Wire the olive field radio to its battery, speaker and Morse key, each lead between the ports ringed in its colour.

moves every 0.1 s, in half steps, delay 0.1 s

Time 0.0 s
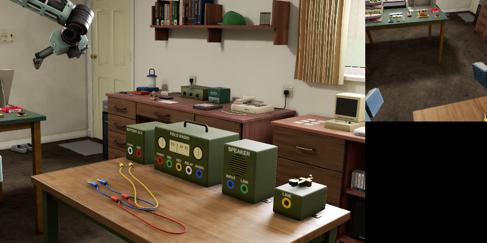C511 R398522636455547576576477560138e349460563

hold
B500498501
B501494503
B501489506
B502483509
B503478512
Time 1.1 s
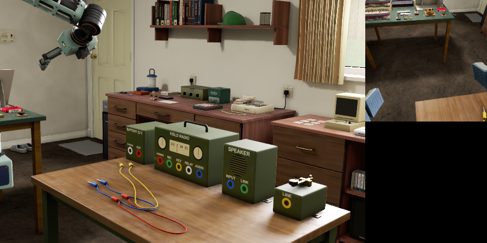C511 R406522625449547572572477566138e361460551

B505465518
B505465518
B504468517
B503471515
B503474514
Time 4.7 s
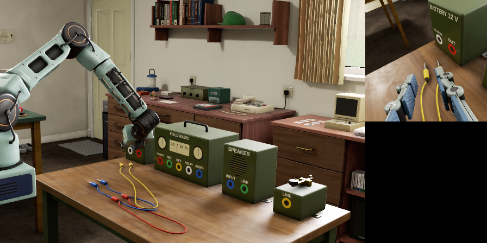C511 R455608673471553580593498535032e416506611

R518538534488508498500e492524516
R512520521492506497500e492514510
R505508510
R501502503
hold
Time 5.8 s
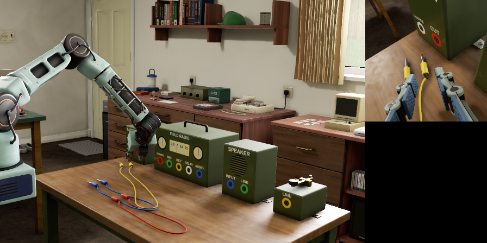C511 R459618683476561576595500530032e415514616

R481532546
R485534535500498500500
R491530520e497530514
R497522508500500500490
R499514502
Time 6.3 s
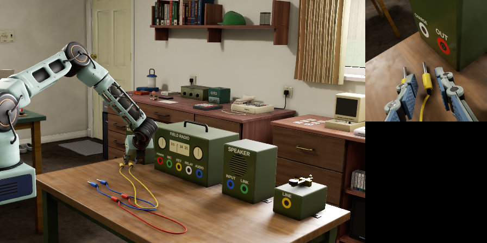C511 R454626693475561575595500532032e414521619

R500508500
hold
hold
hold
R500500500500500500478
hold
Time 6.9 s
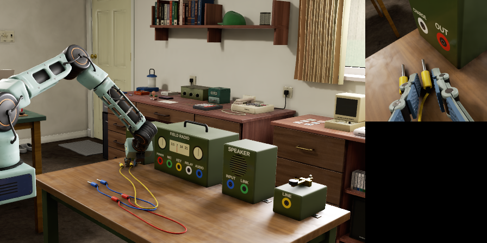C511 R454628694475561575595500532022e414522620

hold
hold
hold
hold
hold
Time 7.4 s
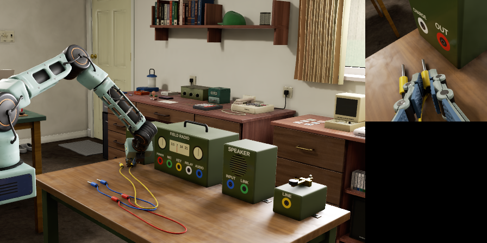C511 R454628694475561575595500532012e414522620

hold
hold
hold
R500494500
R501486498500502500500
R504468489500506500500
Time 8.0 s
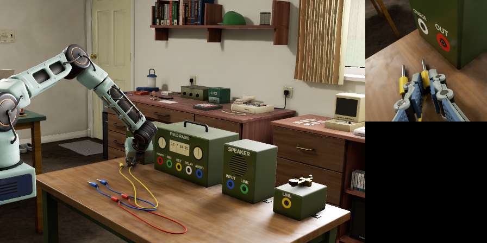C511 R454627694475561575595500532012e414522620

R511452476500512500500
R525446454500516500500
R538452431500516500500e496448475
R551468416500516500500e511464476
R559482413499518502500e523476477
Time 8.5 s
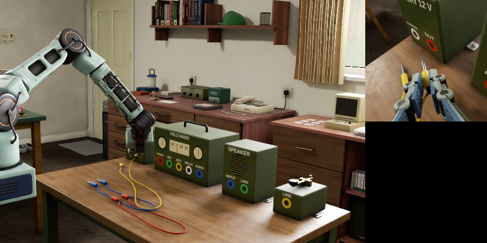C511 R461615681485561578598499519012e411510615

R568494412499518502500e534488476
R571498415500518500500e536494477
R570500417500518500500e538500477
R568500416500518500500e538502477
R569502414500518500500e540504476
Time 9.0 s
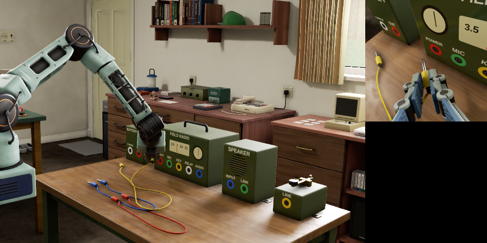C511 R479613658498561579600500502012e420506609

R572502413500518500500e541504474
R570500417500518500500e541506474
R571500415498520499500e540506472
R571500415498518499500e540508472
R569500414500518500500e541512470
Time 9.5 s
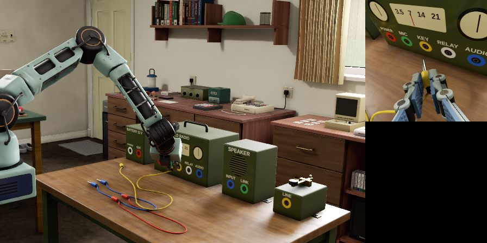C511 R499614634512561578599500484012e431508602

R571500415500520500500e541514468
R570500417500520500500e540514466
R570500417500518500500e540514466
R569500414500518500500e539516463
R569500414498520499500e537516462
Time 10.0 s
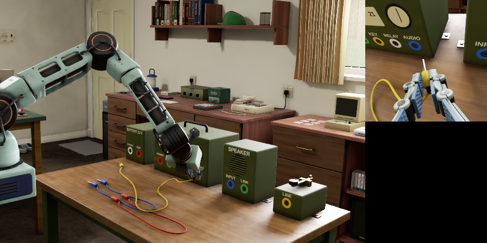C511 R518614611525561575595501468012e443512592

R568500416498520499500e535518462
R570500417501518498500e536520460
R572500413501520498500e537522456
R569500414500520500500e533522456
R569500414498520499500e531522456
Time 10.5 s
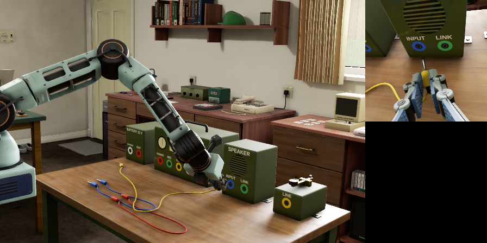C511 R538614588538561569587501451012e453517581

R571500415498518499500e530524453
R570500417501518498500e528526453
R569504421500520500500e525528454
R573506428498520499500e522528457
R568510452499520497500e517530470
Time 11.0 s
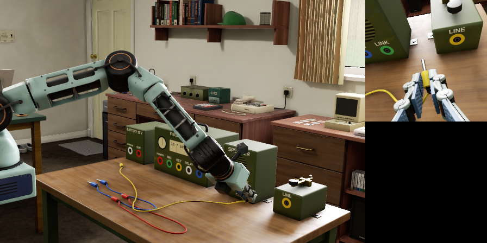C511 R557614565549562562578501437012e462525568

R561516473499520497500e512528485
R546516495499516497500e508522496
R531514507498512499500e505516504
R517510511e501512509
R507506509
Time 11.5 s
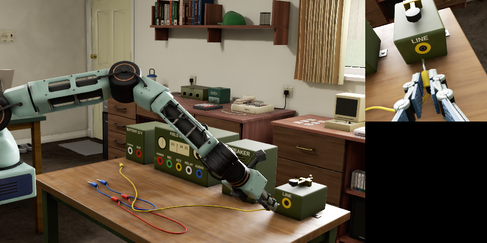C511 R570618561557562554569500427012e465531563

hold
hold
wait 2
R502500501503502499500
R506498500
R509500503
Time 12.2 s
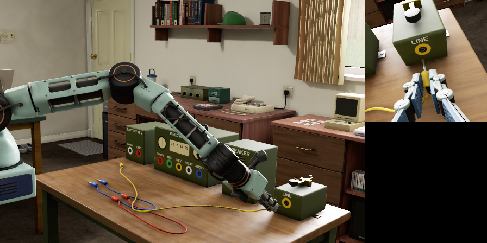C511 R571618561558561554568500427012e465532564

R514500507500502500500
R516500510
R515498512
R512500513
R514502514
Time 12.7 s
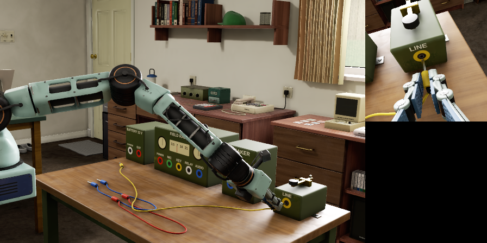C511 R575618564559561553567500426012e465534563

R515502512
R515500512
R513500511
R514498514
R515498516
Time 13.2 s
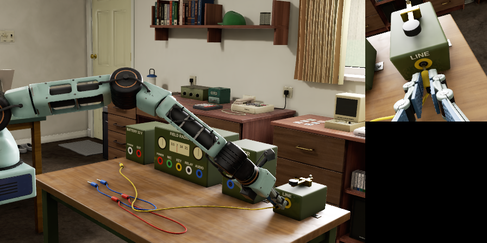C511 R578618567559561553567500426012e466536563

R515498518
R514498520
R517498523
R517498523
R517498523e501516503
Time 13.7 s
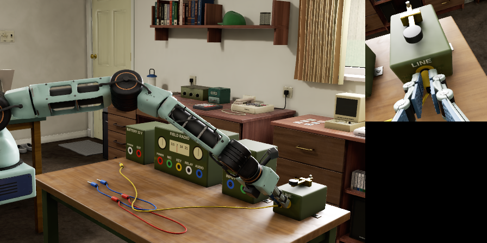C511 R581618570559562553567500425012e466538563

R517498523e501516504
R517498523
R514498520
R512498515
R507500509
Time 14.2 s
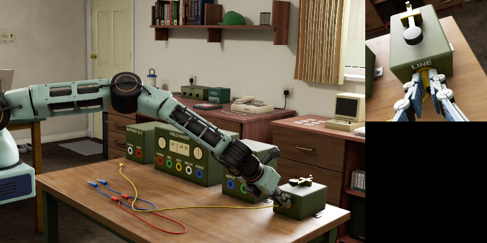C511 R581618570558562553567501426012e466539563

R503500503
R503500503
R503500503
hold
hold
R501500498
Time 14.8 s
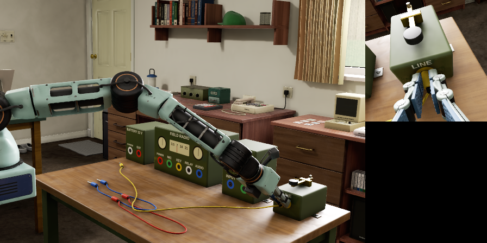C511 R581618570559561553567500426012e466539563

R499500496
R498500495
hold
hold
R499500496500500500520
hold
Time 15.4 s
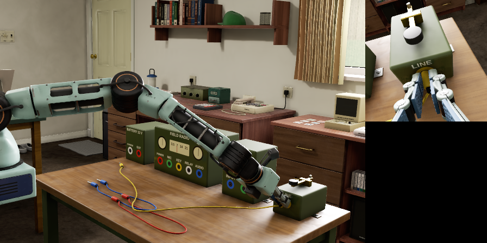C511 R581618570559561554567500426012e466538562

R501500498
hold
hold
hold
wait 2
R495496496
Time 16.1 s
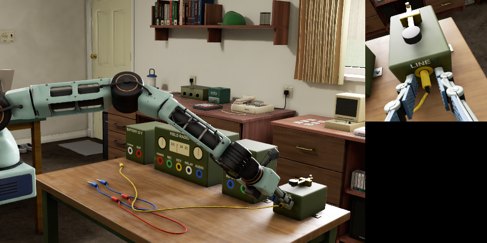C511 R581618570559561554567500426032e466539562

R490490492
R480480484
R471472479
R460468486500494500500
R448472503500488500500e487464519
